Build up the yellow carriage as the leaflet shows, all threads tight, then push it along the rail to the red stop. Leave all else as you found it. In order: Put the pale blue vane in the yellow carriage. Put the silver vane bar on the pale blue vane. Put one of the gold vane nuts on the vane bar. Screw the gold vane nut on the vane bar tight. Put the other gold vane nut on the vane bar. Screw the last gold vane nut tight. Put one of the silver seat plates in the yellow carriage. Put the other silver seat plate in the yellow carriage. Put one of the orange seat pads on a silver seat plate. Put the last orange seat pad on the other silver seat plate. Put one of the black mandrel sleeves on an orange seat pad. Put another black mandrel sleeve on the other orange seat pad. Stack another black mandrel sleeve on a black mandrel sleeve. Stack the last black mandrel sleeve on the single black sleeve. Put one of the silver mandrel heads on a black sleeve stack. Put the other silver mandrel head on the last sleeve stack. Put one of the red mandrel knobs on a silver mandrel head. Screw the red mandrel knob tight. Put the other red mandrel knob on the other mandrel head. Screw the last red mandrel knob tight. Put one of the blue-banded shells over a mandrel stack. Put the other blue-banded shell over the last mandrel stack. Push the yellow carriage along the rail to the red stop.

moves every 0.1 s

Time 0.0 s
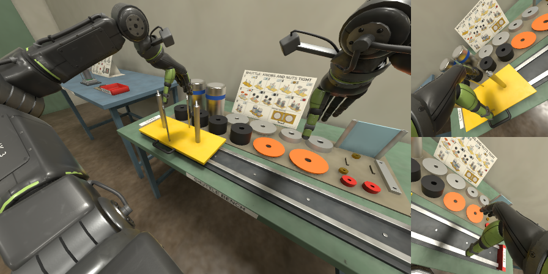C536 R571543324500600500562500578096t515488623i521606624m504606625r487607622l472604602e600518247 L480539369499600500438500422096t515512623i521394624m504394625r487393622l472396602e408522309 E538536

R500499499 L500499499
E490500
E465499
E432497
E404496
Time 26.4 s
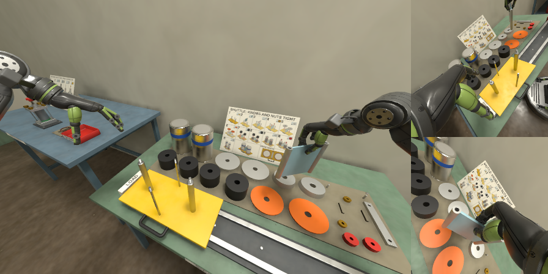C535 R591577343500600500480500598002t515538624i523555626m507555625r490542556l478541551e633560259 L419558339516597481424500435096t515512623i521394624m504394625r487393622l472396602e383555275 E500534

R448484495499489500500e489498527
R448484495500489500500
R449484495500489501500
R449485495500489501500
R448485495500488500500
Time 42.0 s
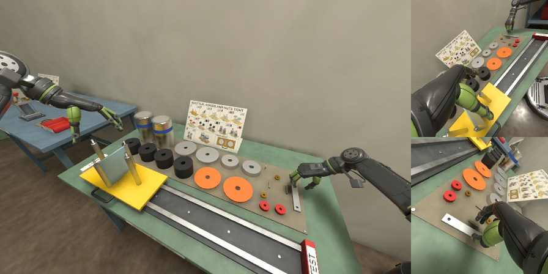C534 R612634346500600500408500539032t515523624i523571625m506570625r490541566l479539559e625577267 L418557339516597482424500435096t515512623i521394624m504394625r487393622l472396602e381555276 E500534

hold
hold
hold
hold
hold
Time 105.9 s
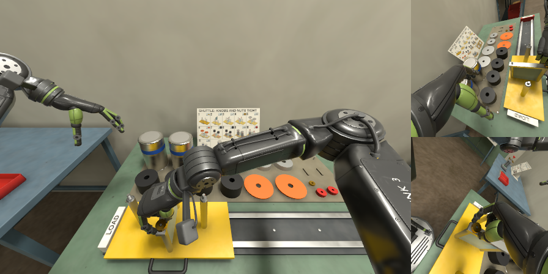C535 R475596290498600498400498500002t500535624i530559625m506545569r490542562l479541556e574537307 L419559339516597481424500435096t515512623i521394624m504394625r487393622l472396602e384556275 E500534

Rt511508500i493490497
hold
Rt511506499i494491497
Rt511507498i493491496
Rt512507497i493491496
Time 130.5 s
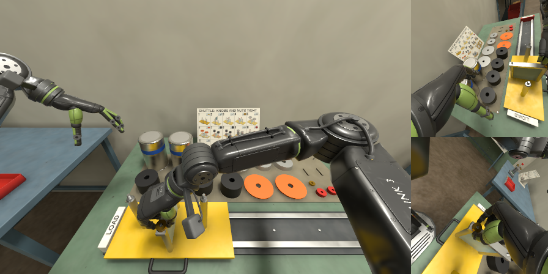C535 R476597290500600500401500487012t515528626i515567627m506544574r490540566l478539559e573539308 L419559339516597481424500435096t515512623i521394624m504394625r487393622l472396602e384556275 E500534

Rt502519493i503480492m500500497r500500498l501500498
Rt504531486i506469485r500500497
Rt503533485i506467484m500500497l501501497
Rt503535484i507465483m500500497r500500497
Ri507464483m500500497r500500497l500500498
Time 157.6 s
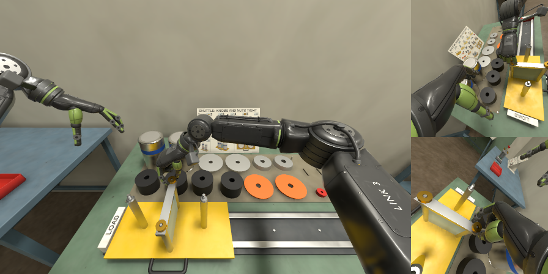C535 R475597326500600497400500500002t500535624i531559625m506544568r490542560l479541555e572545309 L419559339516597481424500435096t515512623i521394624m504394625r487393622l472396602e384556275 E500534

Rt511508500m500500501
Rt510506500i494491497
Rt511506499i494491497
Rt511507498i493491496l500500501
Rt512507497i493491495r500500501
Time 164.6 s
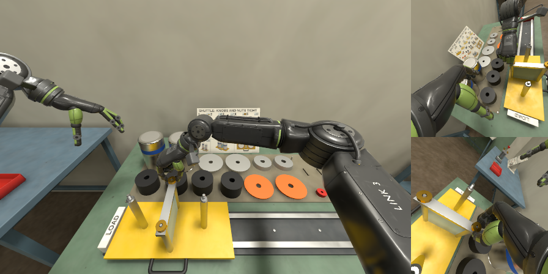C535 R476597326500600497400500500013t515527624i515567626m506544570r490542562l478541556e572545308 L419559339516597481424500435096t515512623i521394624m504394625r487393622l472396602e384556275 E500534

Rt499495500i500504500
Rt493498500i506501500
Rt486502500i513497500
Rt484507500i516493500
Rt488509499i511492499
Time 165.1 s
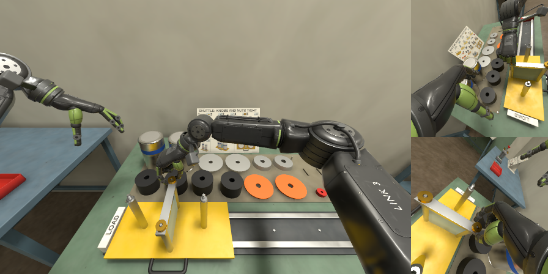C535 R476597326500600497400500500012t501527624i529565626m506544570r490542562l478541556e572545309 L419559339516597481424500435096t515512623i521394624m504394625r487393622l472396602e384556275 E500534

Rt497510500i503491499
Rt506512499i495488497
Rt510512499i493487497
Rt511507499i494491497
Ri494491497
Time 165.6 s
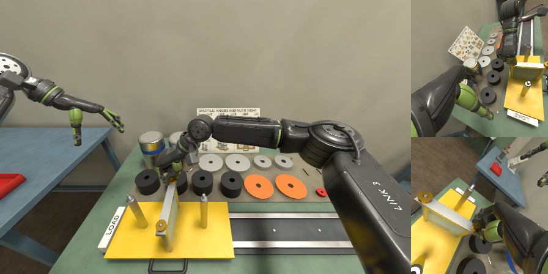C535 R475597326500600497400500500002t502535624i529559626m506544570r490542562l478541556e572545309 L419559339516597481424500435096t515512623i521394624m504394625r487393622l472396602e384556275 E500534

Rt511506499
Rt511507498i493491496
Rt512508497i493491496
Rt513509497i492491496
Rt512510496i493489496
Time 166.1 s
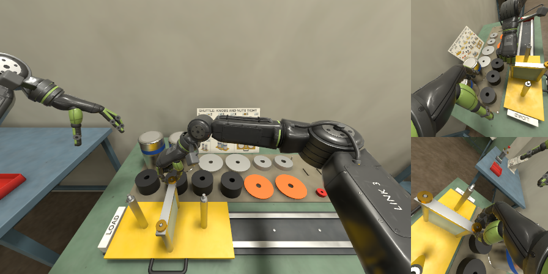C535 R475597326500600497400500500010t509530624i521564626m506544570r490542562l478541556e572545309 L419559339516597481424500435096t515512623i521394624m504394625r487393622l472396602e384556275 E500534

Rt511512496i495488496
Rt509513496
Rt504499500i498501500
Rt502496500i499504500
Rt501495500i499504500
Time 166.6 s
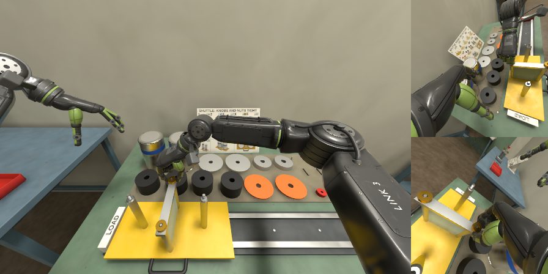C535 R476597326500600497400500500015t516526624i515567626m506544570r490542562l478541556e572545309 L419559339516597481424500435096t515512623i521394624m504394625r487393622l472396602e384556275 E500534

Rt495497499i503503499
Rt488500500i510499500
Rt483506500i515495500
Rt485508500i514492500
Rt494510499i507491499
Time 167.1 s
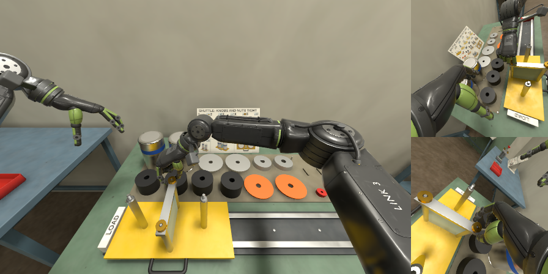C535 R476597326500600497400500500010t499529624i531563626m506544570r490542562l478541556e572545309 L419559339516597481424500435096t515512623i521394624m504394625r487393622l472396602e384556275 E500534

Rt503511499i498489498
Rt509513499i493487497
Rt511508500i493490497
hold
Rt512506499i494491497
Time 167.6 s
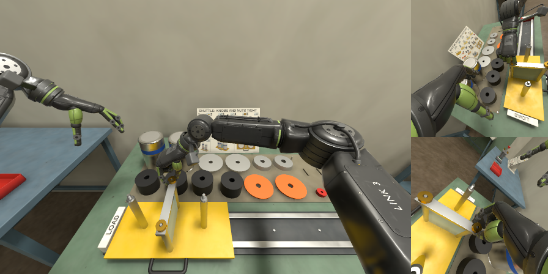C535 R475596326500600497400500500003t502534624i529560626m506544570r490542562l478541556e572545309 L419559339516597481424500435096t515512623i521394624m504394625r487393622l472396602e384556275 E500534

Rt511507498i493491496
Rt512508497i492491496
Rt512509497i492490496
Rt512510496i494489496
Rt511512496i495488496
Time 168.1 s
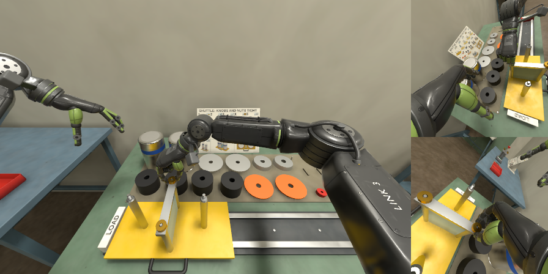C535 R475597326500600497400500500011t511529624i519564626m506544570r490542562l478541556e572545309 L419559339516597481424500435096t515512623i521394624m504394625r487393622l472396602e384556275 E500534

Rt509513496
Rt504499500i497500500
Rt502497500i499503500
Rt501495500i499504500
Rt498496499i501503499
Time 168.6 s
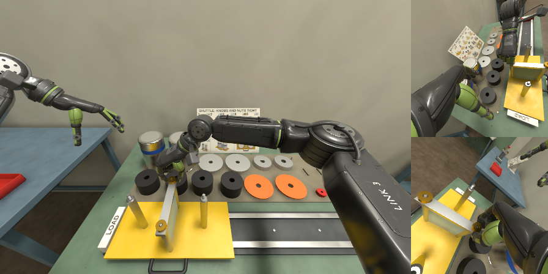C535 R476597326500600497400500500016t517525624i515568626m506544570r490542562l478541556e572545309 L419559339516597482424500435096t515512623i521394624m504394625r487393622l472396602e384556275 E500534

Rt491499499i508501499
Rt485504500i514497500
Rt483508500i515493500
Rt490509500i510492500
R501499499t499510500i501490499
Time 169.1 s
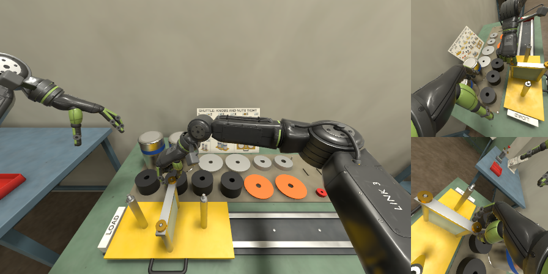C535 R476597326500600497400500500007t498531624i532562625m506544570r490542562l478541556e572545309 L419559339516597481424500435096t515512623i521394624m504394625r487393622l472396602e384556275 E500534

Rt508512499i495488497
Rt510512498i492487496
Rt510507499i493490497
Rt510506499
Rt511506499i494491497
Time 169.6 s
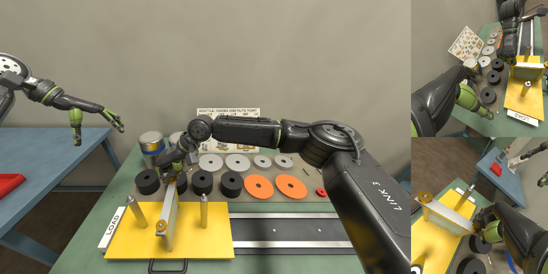C535 R475597326500600497400500500004t502534624i528560626m506544570r490542562l478541556e572545309 L419559339516597481424500435096t515512623i521394624m504394625r487393622l472396602e384556275 E500534

Rt512507498i493491496
Rt513508497i493491496
Rt513509497i493490496
Rt513511496i494489496
Ri495488496
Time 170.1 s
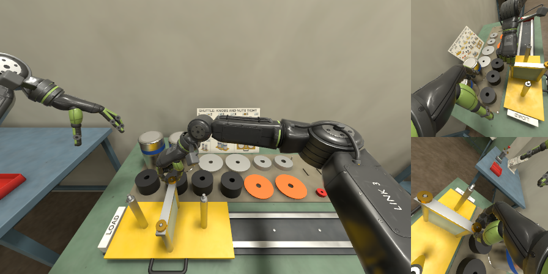C535 R475597326500600497400500500011t512528624i518565626m506544570r490542562l478541556e572545309 L419559339516597481424500435096t515512623i521394624m504394625r487393622l472396602e384556275 E500534

Rt509513496
Rt503499500i497501500
Rt502496500i499504500
Rt500495500
R501499498t494497500i505502500
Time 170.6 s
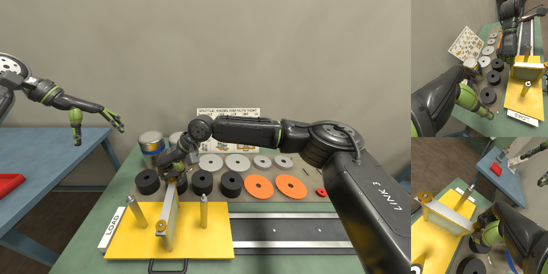C535 R476597326500600497400500500017t516524624i515569626m506544570r490542562l478541556e572545309 L419559339516597482424500435096t515512623i521394624m504394625r487393622l472396602e384556275 E500534

Rt487501500i512498500
Rt483506500i515494500
Rt487509499i512492499
Rt496510500i505491499
Rt505512499i497489498
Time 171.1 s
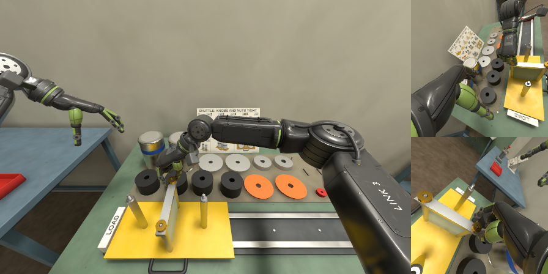C535 R475597326500600497400500500005t499533624i531560625m506544570r490542562l478541556e572545309 L419559339516597481424500435096t515512623i521394624m504394625r487393622l472396602e384556275 E500534

Rt510513499i493487497
Rt511507499i494490497
Ri494491497
Rt511506499i494492497
Rt511507498i493492496
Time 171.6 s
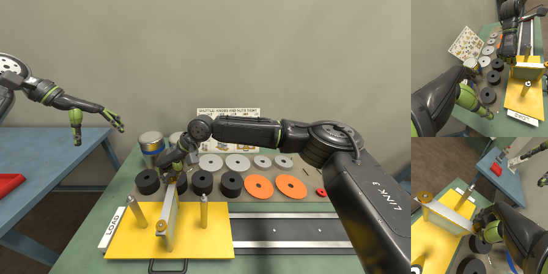C535 R475597326500600497400500500005t504533624i527560626m506544570r490542562l478541556e572545309 L419559339516597481424500435096t515512623i521394624m504394625r487393622l472396602e384556275 E500534

Rt512508497i493491496
Rt512509497i492491496
Rt512510496i493489496
Rt511511496i494488496
Rt509513496
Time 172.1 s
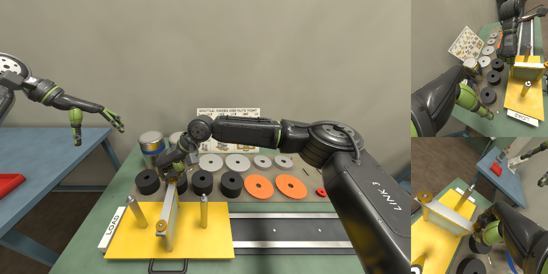C535 R475597326500600497400500500011t514528624i516565626m506544570r490542562l478541556e572545309 L419559339516597481424500435096t515512623i521394624m504394625r487393622l472396602e384556275 E500534

Rt504499500i498501500
Rt502497500i500504500
Rt501495500i500505500
Rt496496500i502503500
Rt489499500i509500500
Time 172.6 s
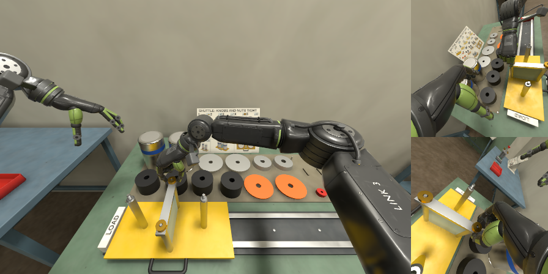C535 R476597326500600497400500500018t515524624i516569626m506544570r490542562l478541556e572545309 L419559339516597482424500435096t515512623i521394624m504394625r487393622l472396602e384556275 E500534

Rt484505500i515495500
Rt484508500i515492500
Rt492509499i508491499
Rt501511499i499490498
Rt508513499i493488497
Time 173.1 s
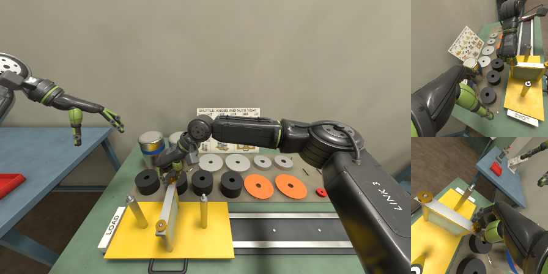C535 R475597326500600497400500500003t500534624i531559625m506544570r490542562l478541556e572545309 L419559339516597481424500435096t515512623i521394624m504394625r487393622l472396602e384556275 E500534

Rt510512499i493488497
Rt511507499i494491497
Ri494491497
Rt512506498i493491496
Rt512507498i493491496
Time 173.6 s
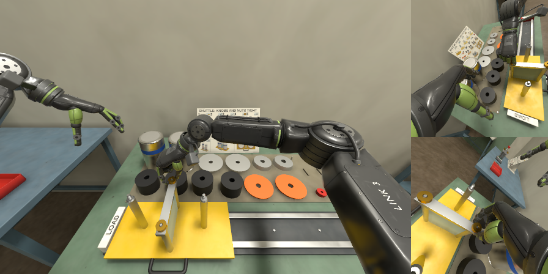C535 R475597326500600497400500500006t504532624i526561626m506544570r490542562l478541556e572545309 L419559339516597481424500435096t515512623i521394624m504394625r487393622l472396602e384556275 E500534

Rt512509497i493490496
Rt512510497i493490496
Rt511511496i494489496
Rt510512496i496488496
hold
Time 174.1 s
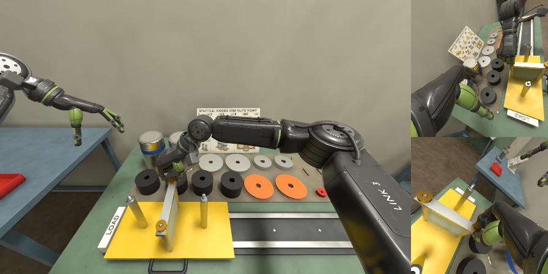C535 R475597326500600497400500500011t515529624i516565626m506544570r490542562l478541556e572545309 L419559339516597481424500435096t515512623i521394624m504394625r487393622l472396602e384556275 E500534

Rt502497500i498502500
Rt501495500i498505500
Rt499495500i500504500
Rt493498500i506502500
Rt486502500i513497500
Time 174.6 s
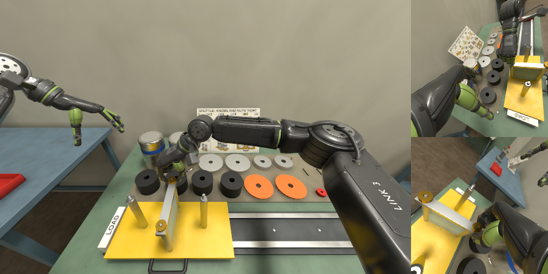C535 R476597326500600497400500500018t512524624i518569626m506544570r490542562l478541556e572545309 L419559339516597482424500435096t515512623i521394624m504394625r487393622l472396602e384556275 E500534

Rt483507500i516493500
Rt488509499i511492499
Rt497510500i503491499
Rt506512499i495489497
Rt510512499i493487497
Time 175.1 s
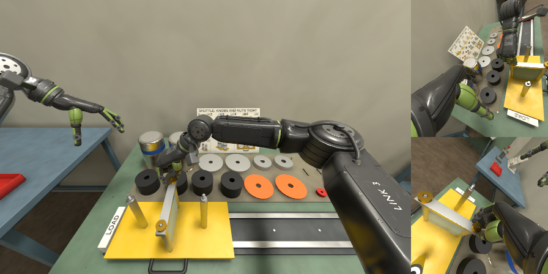C535 R475597326500600497400500500002t500535624i530559625m506544570r490542562l478541556e572545309 L419559339516597481424500435096t515512623i521394624m504394625r487393622l472396602e384556275 E500534

Rt511507499i494490497
Ri494491497
Rt511507498i493491496
Rt512507498i493491496
Rt513508497i493491496
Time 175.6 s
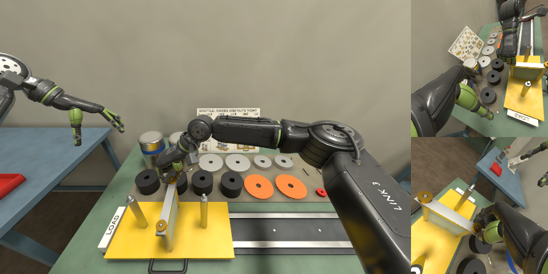C535 R475597326500600497400500500007t504531624i525562626m506544570r490542562l478541556e572545309 L419559339516597481424500435096t515512623i521394624m504394625r487393622l472396602e384556275 E500534

Rt513509497i493490496
Rt512511496i493489496
Rt511512496i495488496
Rt509513496
Rt504499500i498501500
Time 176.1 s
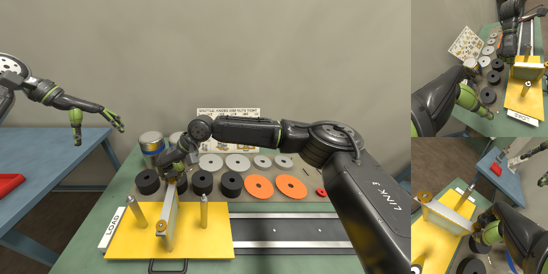C535 R475597326500600497400500500012t515528624i515565626m506544570r490542562l478541556e572545309 L419559339516597481424500435096t515512623i521394624m504394625r487393622l472396602e384556275 E500534

Rt502496500i499504500
Rt501496500i499504500
Rt496497500i504502500
Rt488501500i510499500
Rt483505500i515495500
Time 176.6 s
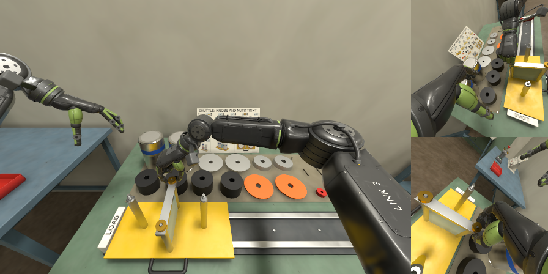C535 R475597326500600497400500500017t509524624i521568626m506544570r490542562l478541556e572545309 L419559339516597482424500435096t515512623i521394624m504394625r487393622l472396602e384556275 E500534

Rt485508499i514492499
Rt494509499i507491499
Rt503511499i498489498
Rt509513499i493487497
Rt511508500i493490497
